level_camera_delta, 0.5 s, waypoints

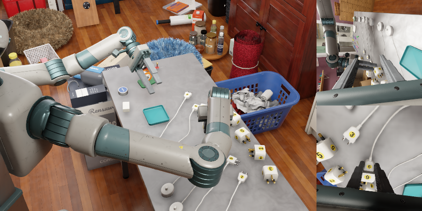R 187 1114 1144, -2 94 35, -100 -1 -5, 31. L -38 965 1247, 46 44 -77, -41 87 25, 63. Camera 1151, -2 65 76, 100 2 0

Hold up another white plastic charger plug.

R499500500500500500516 L500500500501500499474
